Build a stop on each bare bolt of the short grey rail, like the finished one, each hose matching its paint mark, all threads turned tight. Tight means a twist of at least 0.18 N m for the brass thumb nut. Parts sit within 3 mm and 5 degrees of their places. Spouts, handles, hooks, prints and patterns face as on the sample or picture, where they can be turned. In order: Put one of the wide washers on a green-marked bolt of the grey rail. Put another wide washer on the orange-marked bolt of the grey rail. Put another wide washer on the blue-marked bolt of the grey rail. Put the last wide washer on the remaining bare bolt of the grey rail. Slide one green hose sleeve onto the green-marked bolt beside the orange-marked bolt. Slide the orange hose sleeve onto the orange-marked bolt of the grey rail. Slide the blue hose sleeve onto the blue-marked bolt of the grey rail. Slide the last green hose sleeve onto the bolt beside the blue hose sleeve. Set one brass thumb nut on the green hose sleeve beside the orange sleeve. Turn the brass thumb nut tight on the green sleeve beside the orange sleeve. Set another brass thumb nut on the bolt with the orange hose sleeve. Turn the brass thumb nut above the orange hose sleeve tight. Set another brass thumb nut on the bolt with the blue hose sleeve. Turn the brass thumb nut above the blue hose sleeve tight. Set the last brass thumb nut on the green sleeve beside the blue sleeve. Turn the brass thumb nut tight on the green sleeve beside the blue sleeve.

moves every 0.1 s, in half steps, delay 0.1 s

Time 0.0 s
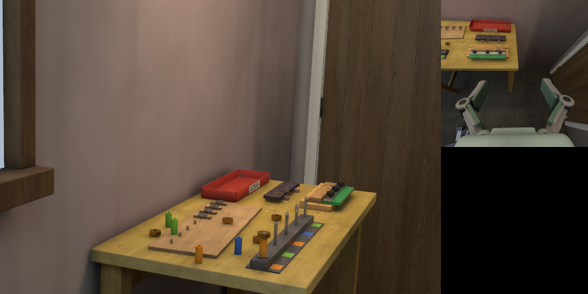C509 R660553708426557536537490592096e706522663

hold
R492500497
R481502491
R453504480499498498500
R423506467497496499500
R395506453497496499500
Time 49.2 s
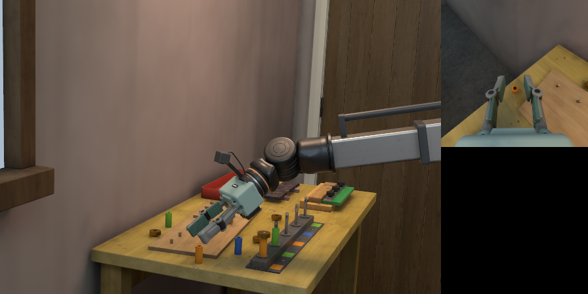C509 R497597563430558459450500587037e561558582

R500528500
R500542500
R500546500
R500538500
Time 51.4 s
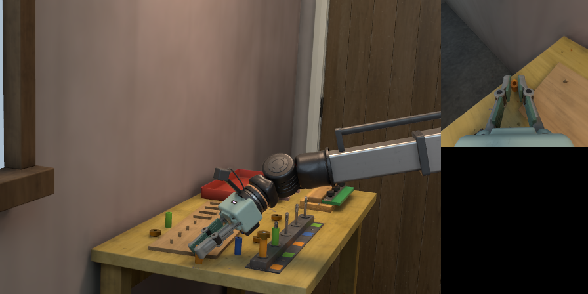C509 R497605563430558459450500587013e561566582

hold
R501488502
R505476506
R523460521500502500500
R545448537500506500500
R570444556500510500500
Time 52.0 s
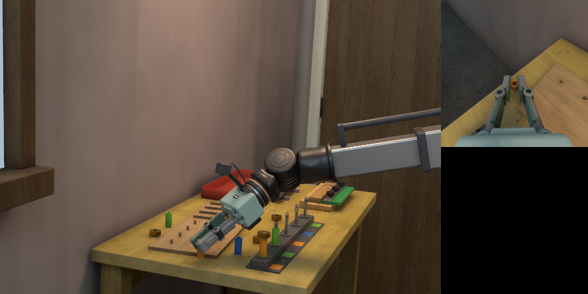C509 R498601565430559460450500587013e561563583

R587446570500512500500
R597452579500512500500
R602456583500514500500
R604458584500514500500
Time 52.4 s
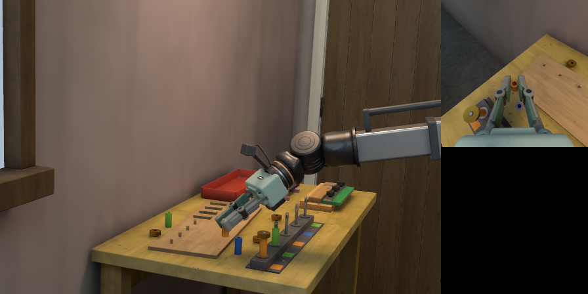C509 R509594574428558463455500589013e574556589

R605462586500514500500
R605466586500514500500
R603470585499514498500
R595476578499514498500
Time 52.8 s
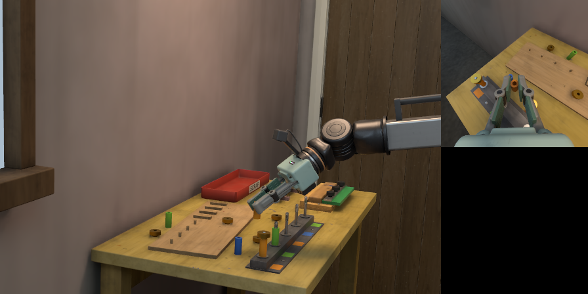C509 R528587589425558469462500593013e592550597

R584480569502512499500
R566490553502510499500
R546498538
R528504522500504500500
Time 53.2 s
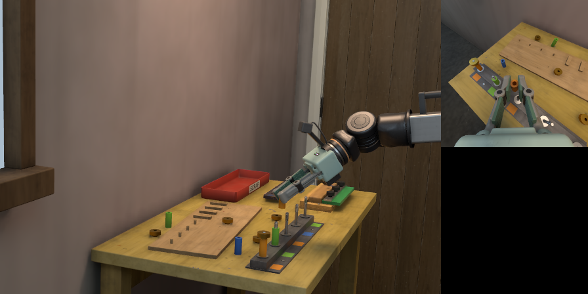C509 R540584599423559474468500595013e606547604

R512508512
hold
hold
hold
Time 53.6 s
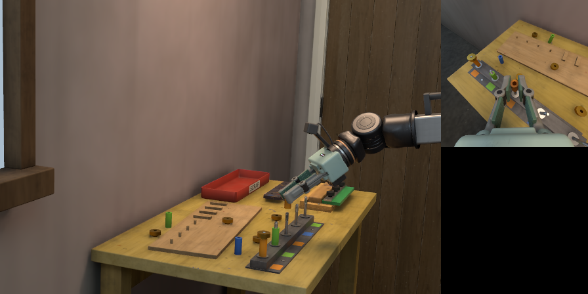C509 R543585601423559475469500595013e609547605

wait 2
R500506500
R500514500
R500522500
R500528500
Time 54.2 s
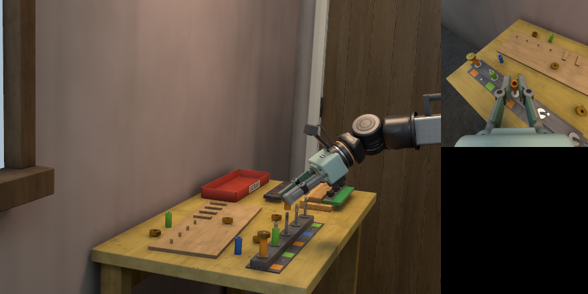C509 R543586601423559475469500595013e609548605

R500542500
R500552500
R500558500
R500554500
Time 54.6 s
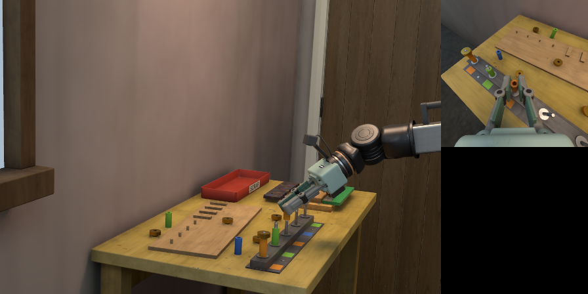C509 R543593601423559475469500595013e609553606

R501542502
R500528500
R500516500
R500506500
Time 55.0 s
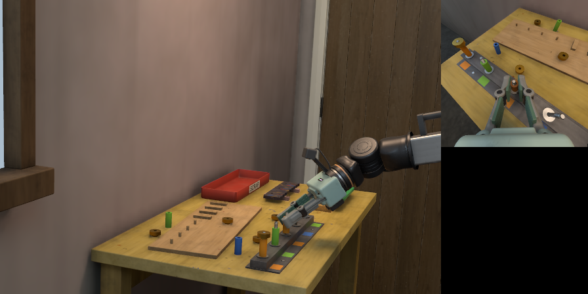C509 R543599601423559475469500595013e609559606

hold
hold
R500500500500500500523
hold
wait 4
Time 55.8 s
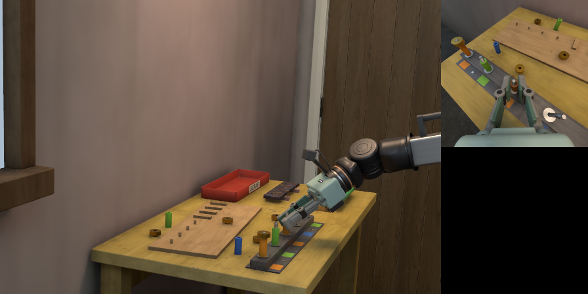C509 R543600601423559475469500595014e609560606

hold
hold
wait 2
R500488500
R496472495500496500500
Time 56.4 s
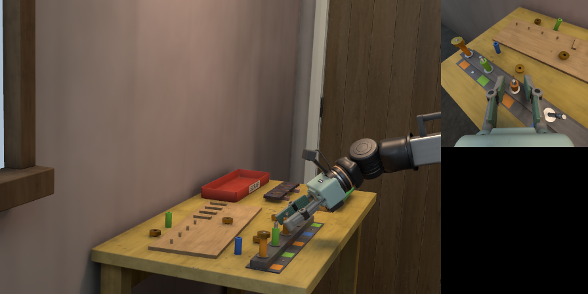C509 R543600601423559475469500595037e609560606

R482448484500486500500
R465434472500474500500
R449438460502462499500
R437450449502454499500
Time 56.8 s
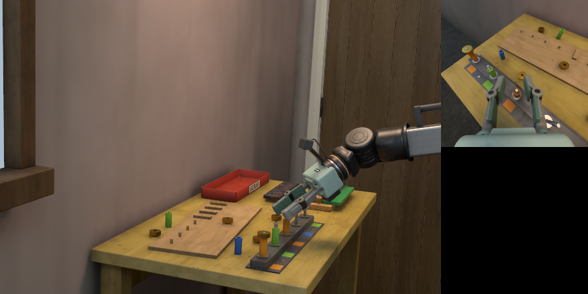C509 R540592599425559469462500593037e606555606

R432468443499450498500
R430482442499446498500
R428494443499446498500
R429504445500446500500
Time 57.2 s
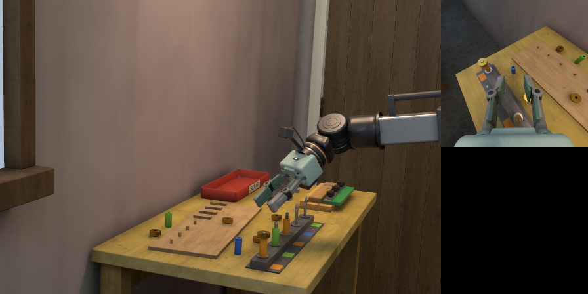C509 R530587590436560451439500579037e591549609

R431522446500448500500
R439538449500452500500
R454548462500464500500
R471550476500476500500
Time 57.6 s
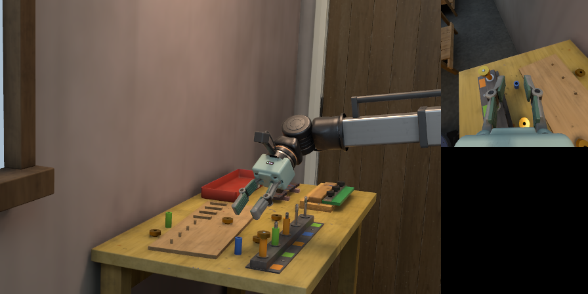C509 R519590582452560436420500560037e571551610

R485538487
R494526496
hold
hold
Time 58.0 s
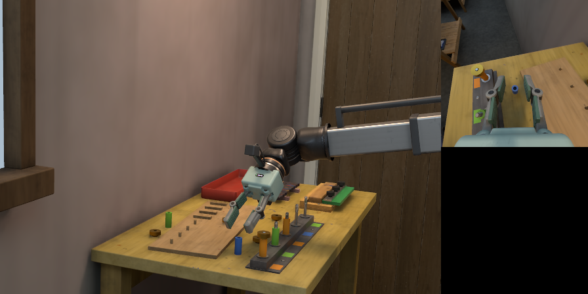C509 R516596580457560432416500554037e564557610

R500502500
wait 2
R500514500
R500526500
R500540500
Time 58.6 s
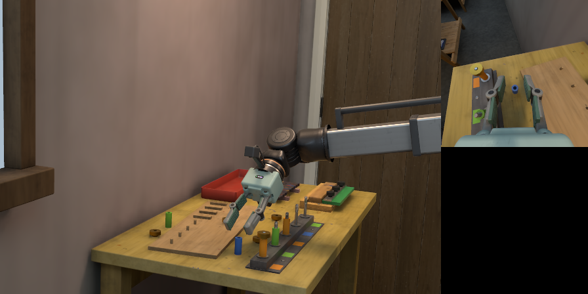C509 R516597580457560433416500554037e564558610

R500544500
R501538502
R501528502
hold
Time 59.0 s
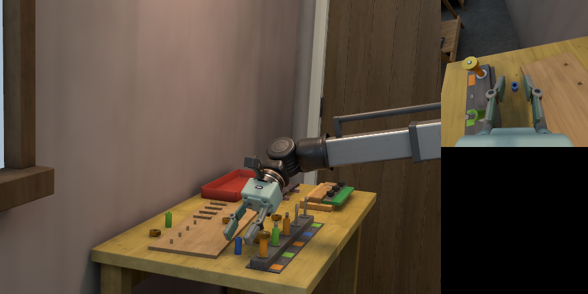C509 R516603580457560432416500554037e564563610

R500506500
hold
R500500500500500500473
hold
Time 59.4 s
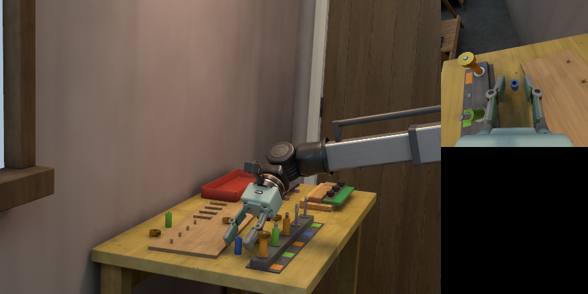C509 R516605580457560433416500554037e564565610

hold
hold
hold
hold
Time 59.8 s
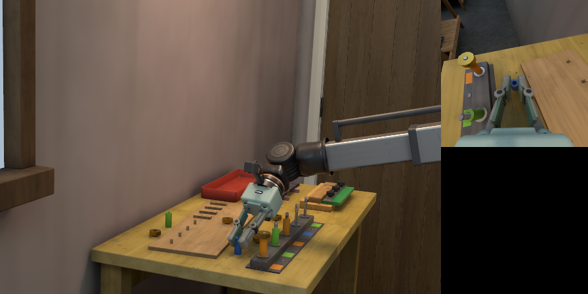C509 R516605580457560433416500554013e564565610

hold
R500500500500500500496
R500500500500500500505
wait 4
R500486500
R504472505500504500500
R519452522500516500500
R537442543500528500500
R552442562500540500500
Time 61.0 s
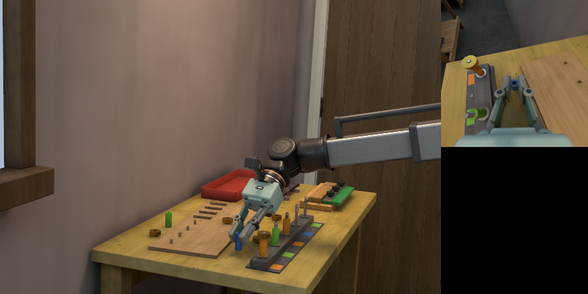C509 R517602581456560433417500555013e565562611

R562450573500548500500
R567458579500552500500
R568464581500554500500
R569468583500554500500
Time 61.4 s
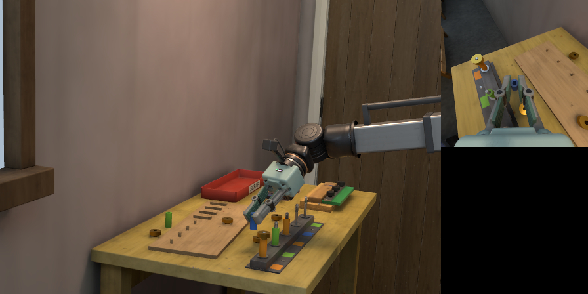C509 R526593591442560445431500573013e581554613

R569470583500552500500
R570472582500552500500
R570472582500552500500
R570474580500554500500
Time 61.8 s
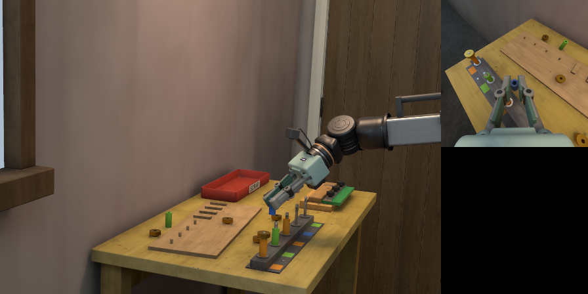C509 R535589602430560461452500587013e599550614

R567476579500552500500
R557484568502544499500
R546492554502536499500
R529500535
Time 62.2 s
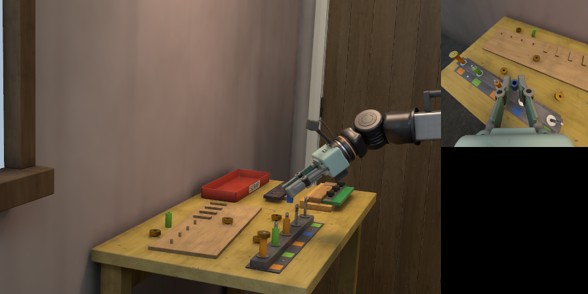C509 R547585616422560484480501598013e613546614

R515504518500514500500
R506506508
hold
hold
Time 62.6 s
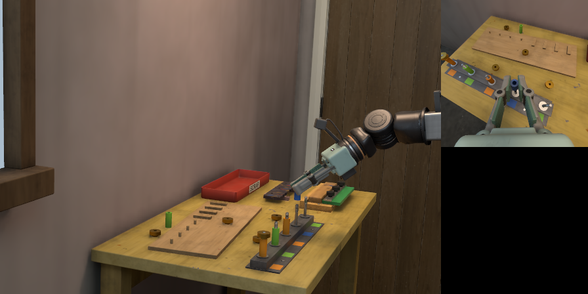C509 R550585621421560492491500600013e617546613

hold
hold
R502506499
R502514499
R503522501
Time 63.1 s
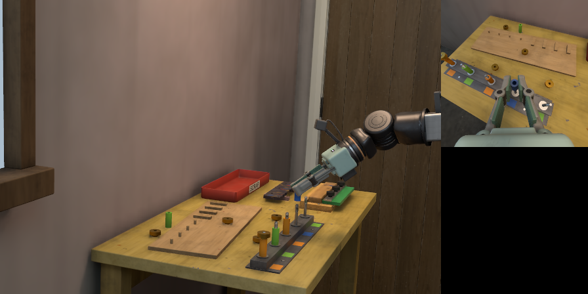C509 R551586621421560493491500600013e617547613

R501528502
R500542500
R500554500
R500558500
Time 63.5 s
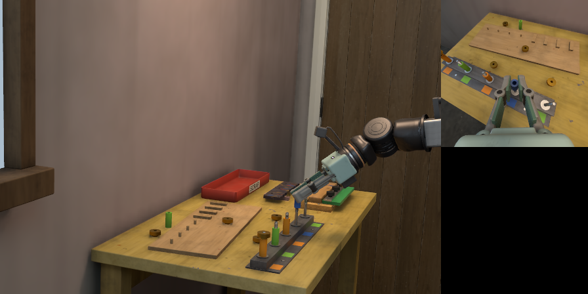C509 R551589621420560493491500600013e617550613

R500554500
R500542500
R500528500
hold
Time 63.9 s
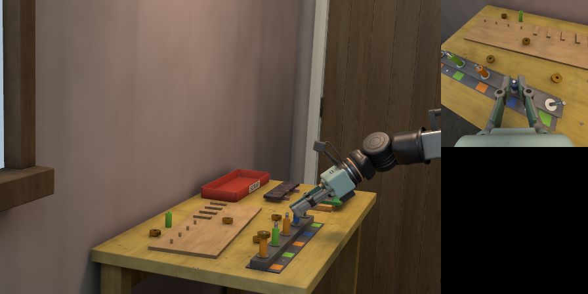C509 R551598621420560493491500600013e617557613

R500506500
hold
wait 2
R500500500500500500523
hold
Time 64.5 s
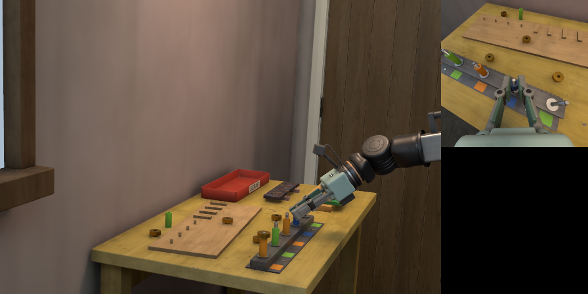C509 R551600621421560493491500600013e617559613

hold
hold
hold
hold
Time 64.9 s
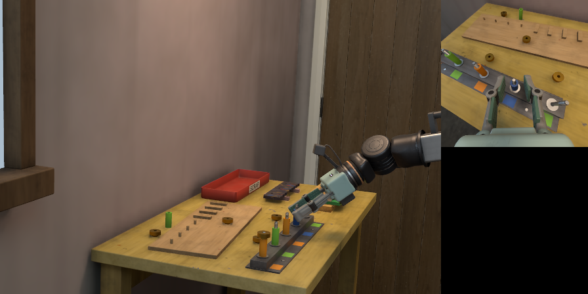C509 R551600621421560493491500600037e617559613

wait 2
R498490501
R491478500
R467462500
R439452501501502502500
R406456501501504502500
